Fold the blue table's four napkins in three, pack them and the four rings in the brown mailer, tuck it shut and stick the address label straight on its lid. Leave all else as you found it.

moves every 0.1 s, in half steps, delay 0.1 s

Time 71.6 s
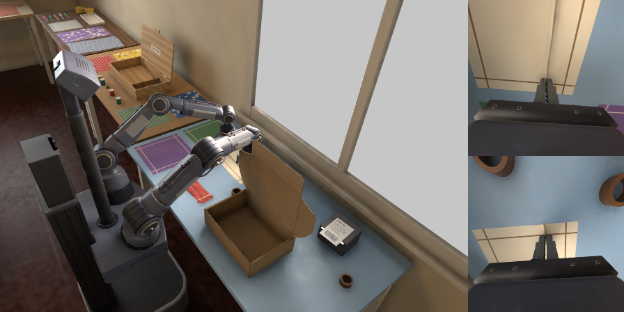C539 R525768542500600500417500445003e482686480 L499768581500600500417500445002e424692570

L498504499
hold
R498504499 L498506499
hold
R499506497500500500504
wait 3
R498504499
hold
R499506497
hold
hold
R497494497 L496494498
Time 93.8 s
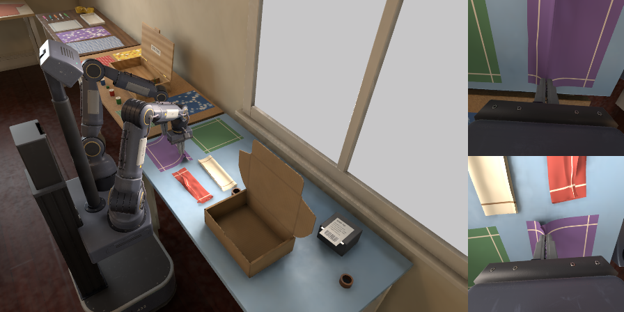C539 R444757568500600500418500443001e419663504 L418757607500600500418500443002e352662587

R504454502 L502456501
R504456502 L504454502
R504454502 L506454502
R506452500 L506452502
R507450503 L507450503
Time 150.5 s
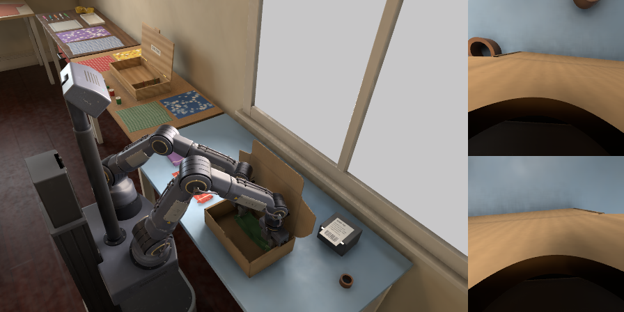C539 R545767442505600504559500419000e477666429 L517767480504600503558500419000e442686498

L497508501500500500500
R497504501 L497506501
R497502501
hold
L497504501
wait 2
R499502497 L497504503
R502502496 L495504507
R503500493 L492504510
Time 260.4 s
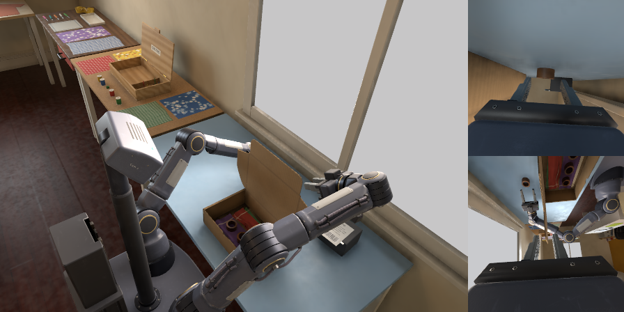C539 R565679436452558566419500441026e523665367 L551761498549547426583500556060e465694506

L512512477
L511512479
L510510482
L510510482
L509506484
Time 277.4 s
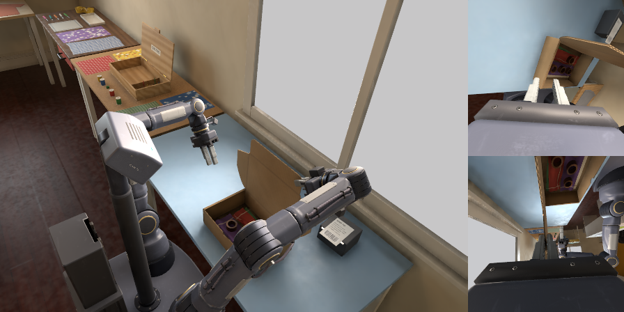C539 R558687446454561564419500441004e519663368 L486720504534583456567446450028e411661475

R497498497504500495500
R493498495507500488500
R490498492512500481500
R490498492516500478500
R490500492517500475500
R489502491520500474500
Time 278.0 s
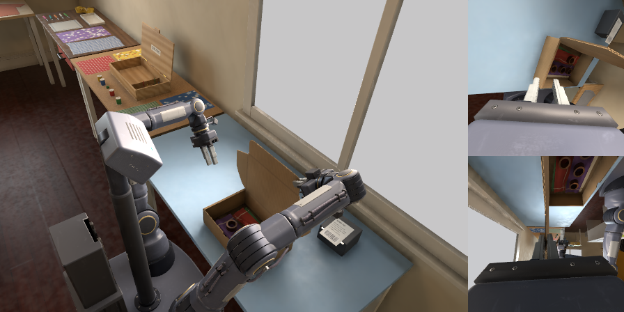C539 R556687446460561569420513442005e515662362 L486720504534583456567446450028e411661475

R487504490521500470500
R489504491522502468500
R489506491522502468497
R489508491522500468500
R490512492523500466500
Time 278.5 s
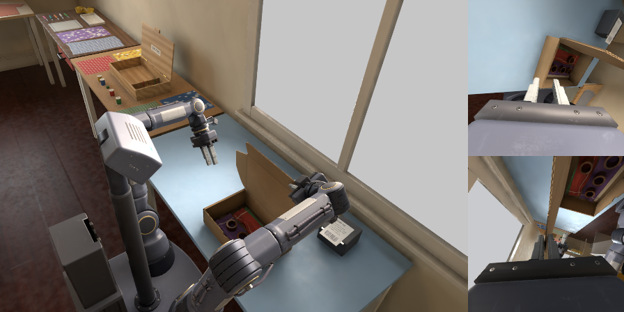C539 R553687443476555580427543448007e505660350 L486720504534583456567446450028e411661475

R492510492523502466500
R490506492525500467504
R489506491525500467500
R490508494525500467500
R490508494525500467500
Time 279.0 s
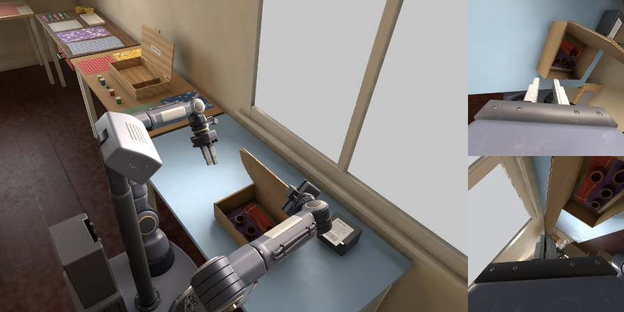C539 R551690442490543590443571459004e497661340 L486720504534583456567446450028e411661475

R492510494522500468500
R493510495521500470500
R493508495520500474497
R495508496516500477505
R497504497512500481500
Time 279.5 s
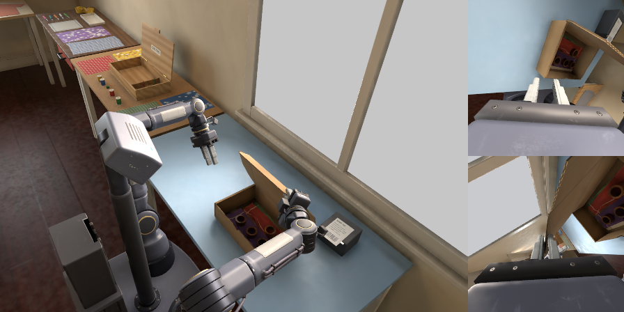C539 R550693441499527596464590474007e492663334 L486720504534583456567446450028e411661475

R499502497509500489500
R498500499505500493500
hold
hold
hold
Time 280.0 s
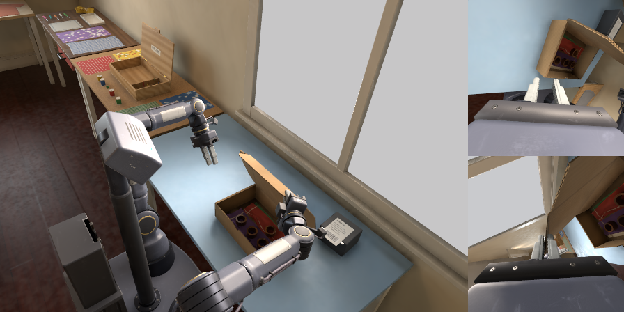C539 R549694440501522598472594479007e491663333 L486720504534583456567446450028e411661475

hold
L500502489505506498500
L503504482510512496500
L504506476513516495500
L505506474518518494500
L507508468520522493500
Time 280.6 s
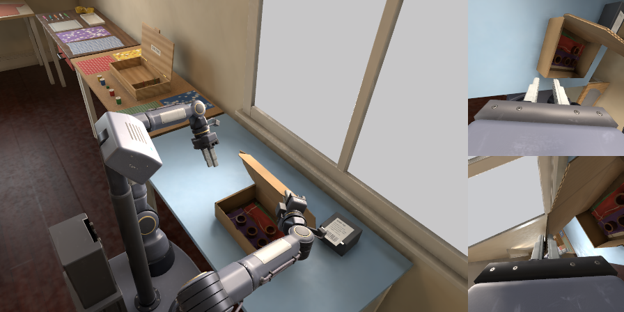C539 R549694440501522598472594479006e491663333 L487721501533585458563447442028e409660474

L508508466523524492500
L508510464523526492500
L510512461523528492500
L510512461523530492500
L510512461525530493500
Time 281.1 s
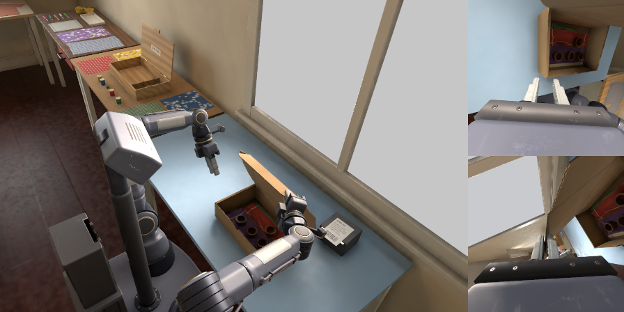C539 R549694440501522598472594479006e491663333 L489723492531590468545457421028e405660471

L510510461525530493500
L512510462522528494500
L512512462519528495500
L511512463519528497500
L510510465518528499500
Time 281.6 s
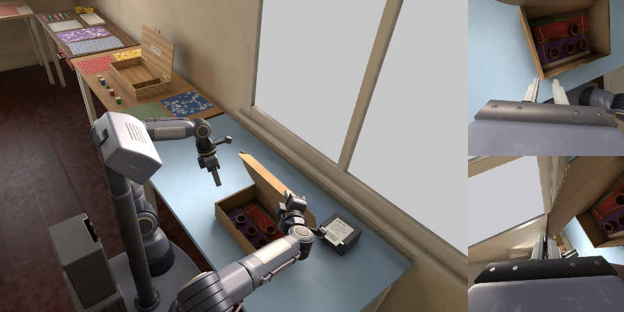C539 R549694440501522598472594479006e491663333 L493727483529594479520473406028e402661470

L513512464518530499500
L514512462520530500500
L513512460519532501500
L514510462519530501500
L514512460519532501500
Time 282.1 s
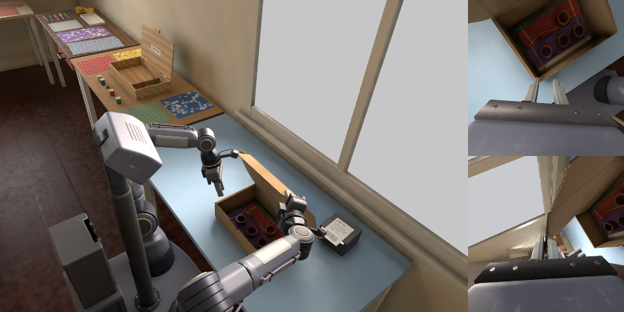C539 R549694440501522598472594479006e491663333 L496730473524596488494490401028e405660471

L514512460518532503500
L514512462520534504500
L514514462519534506500
L513514464517534505500
L512516466515534506500
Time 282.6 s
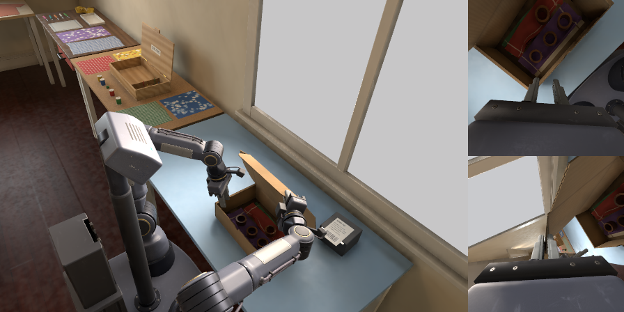C539 R549694440501522598472594479006e491663333 L500733464519598499465506407028e413660473

L513516469513534505500
L512518472512534507500
L510520476510534506500
L509522478508536508500
L508524482505534509500
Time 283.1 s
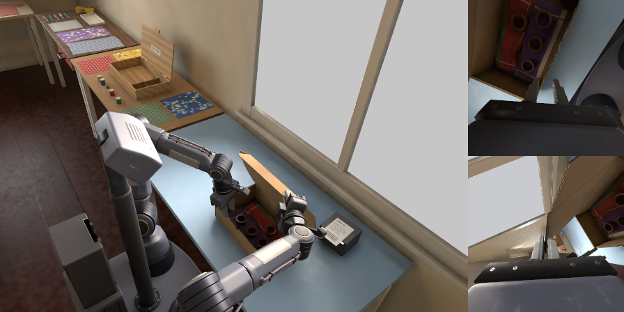C539 R549694440501522598472594479006e491663333 L504738456514599505438513423028e423659474

L507530488505532509500
L506538492503528508500
L502544494502518505500
L501546498
L497540501
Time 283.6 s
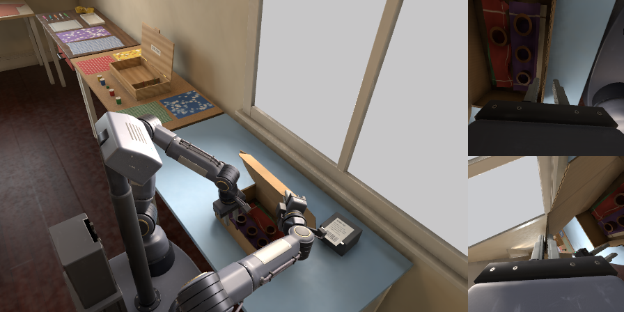C539 R549694440501522598472594479006e491663333 L506747453508599506419510442028e433660475

L499532502
L498520499
hold
hold
hold
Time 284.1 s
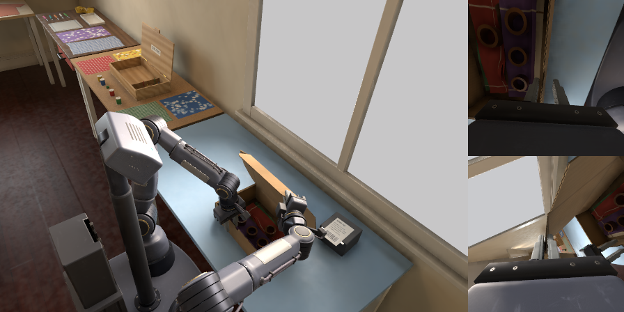C539 R549694440501522598472594479006e491663333 L506754453508599506419510442028e436661476

L496498498
L493498497
R496498498503500497500 L490498494
R496498498505500493500 L486498492
R496500498508500492500 L485498489
R499502497508500492500 L481500488500500500497
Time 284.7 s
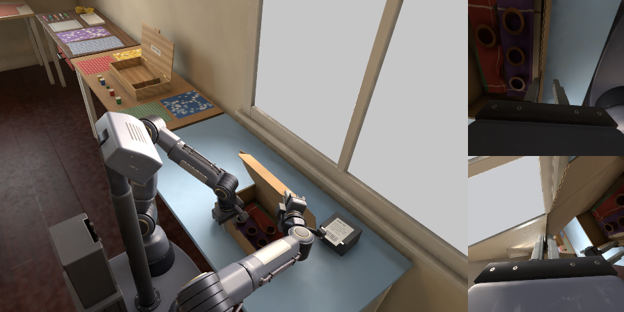C539 R549694440501521598473594480006e491663333 L504754452508599506419510442028e435661475

R499504497507500488507e505502493 L479500487
R498504499508502486500 L478500486
R496504498511502485500 L478500484
R496506498511500485500 L477500484
R498506499511500483500 L478498486
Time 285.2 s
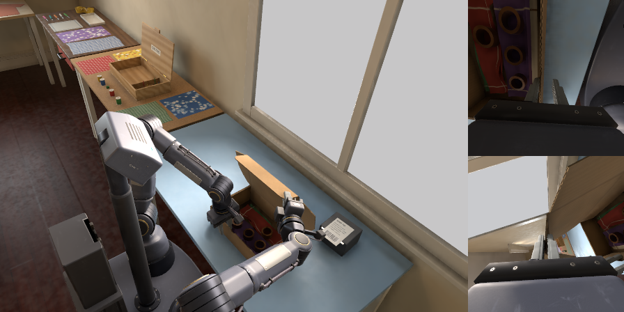C539 R549695440503514599482597487006e492663332 L500754449508599506419511442026e432660474

R498506499511500483500 L479498487
R498506499511502485500 L481500488
R498506499510502487500 L483500489
R498506499508502486500 L484498491
R500504500506500490500 L488498493
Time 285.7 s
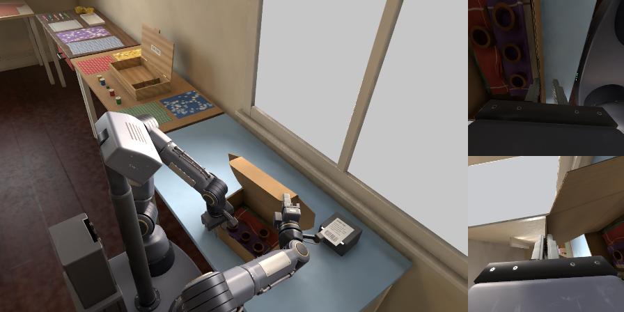C539 R549697440504504600494600496005e493663333 L496754446508599506419511442026e429659474

R500502500505500493500 L491500496
L494500498
hold
R498500499501500498500
hold
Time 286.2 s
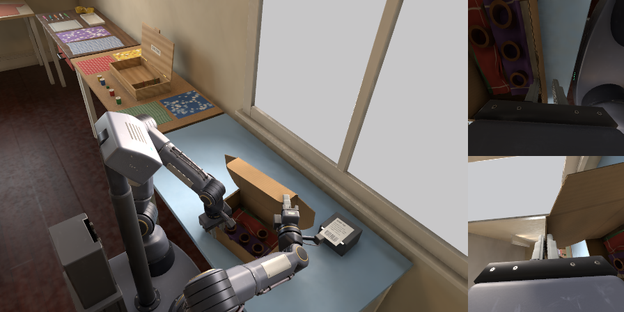C539 R549698440504500600499600500005e494662335 L494754444508599506419510442025e428659473

hold
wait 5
R499502502504500495500
R501504503508500490500
R504506506514500486500
R507508509519500482500
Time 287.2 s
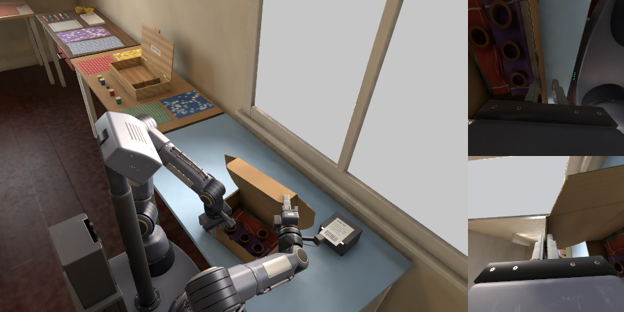C539 R549698440504497600503600503005e495662336 L494754445508599506419510442025e428659473

R510508513522500479500
R513508516525500476500
R513510516525500476500
R514510514525500476500
R512508514525500476500
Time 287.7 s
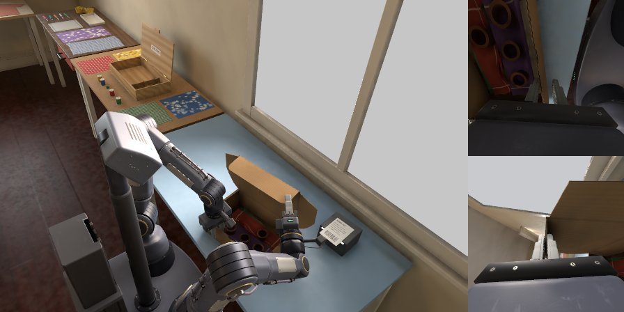C539 R552700443501477597521595522005e506660352 L494754445508599506419510442025e428659473

R512508514525500476500
R512510514525500478500
R511508511524500480500
R508506508521500481500
R506506507519500482500
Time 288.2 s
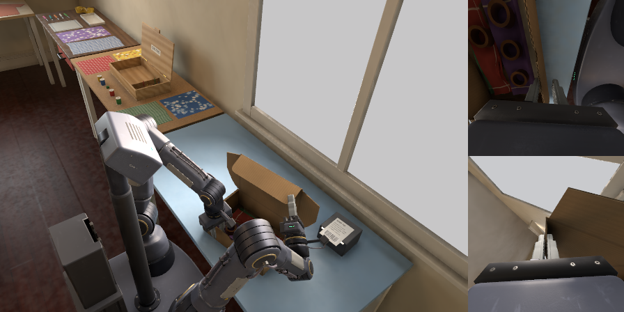C539 R555703447494456590540581542005e522665372 L494754445508599506419510442025e428659473

R504504506518500484500
R504504506515500485500
R503504503512500488500
R499502502510502491500e521514507
hold
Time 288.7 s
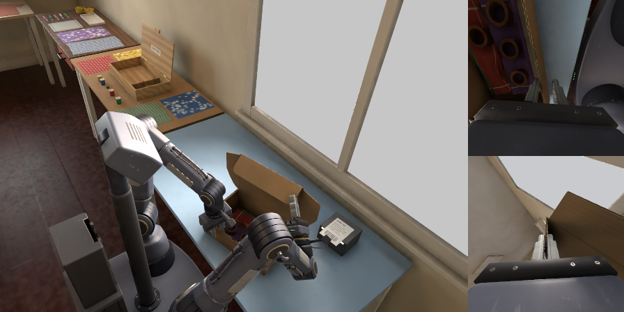C539 R557704448488447584549570551005e528669378 L494754445508599506419510442025e428659473

hold
hold
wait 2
R499498502
hold
hold
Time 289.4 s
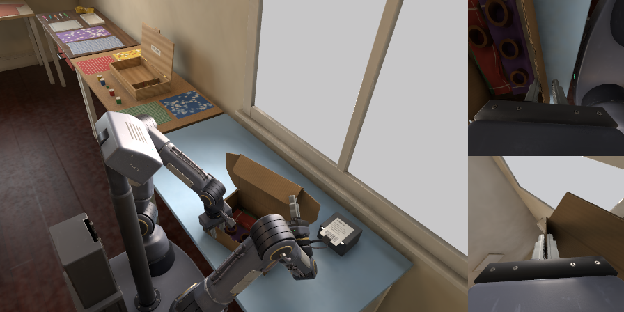C539 R557704448488445583550569553005e530670378 L494754445508599506419510442025e428659473

hold
R497496497497500503500
R495494496491500507500
R495492496486500512500
R495490496482500516500
R495490496480500517500
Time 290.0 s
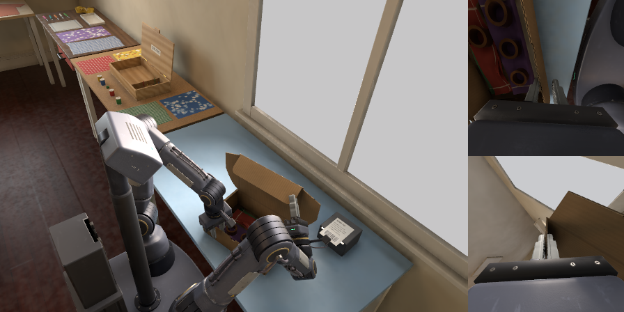C539 R556704448491451587545576547005e525666373 L494754445508599506419510442025e428659473

R494488493478500517500
R495490496480500516500
R494492498486500514500
R496496498492500508500
R498496499
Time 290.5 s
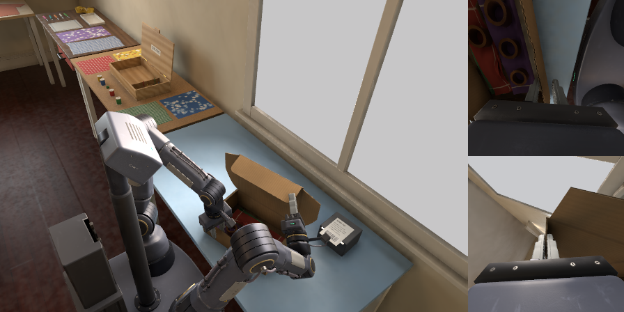C539 R555702447497466594533588533005e516662363 L494754445508599506419510442025e428659473

hold
hold
hold
R497496497497502501521
R497494497493502506500
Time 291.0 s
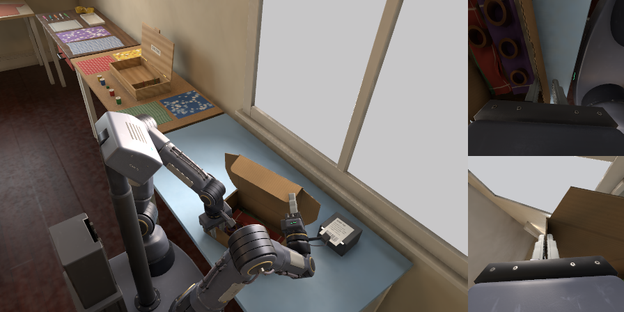C539 R556702447497467594533589532005e515661362 L494754445508599506419510442025e428659473

R496492494490500509500
R497494492487500510500
R496498488487500510500
R496500483490500509500
R497502477492500508500
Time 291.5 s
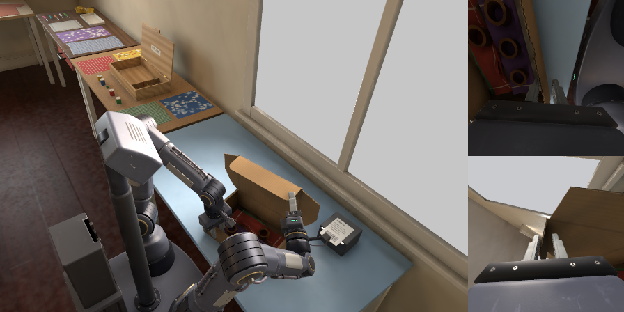C539 R555701445500476597526594524026e510660356 L494754445508599506419510442025e428659473

R497502471493500506500
R497502466493500506500
R497500466494500504500
R496500472495500502500
R498500480
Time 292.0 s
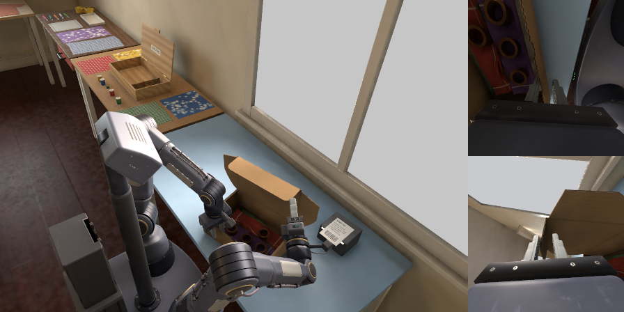C539 R555701437501481598521596518026e505660350 L494754445508599506419510442025e428659473

R498500488497500501500
hold
hold
hold
R499498493501498492500
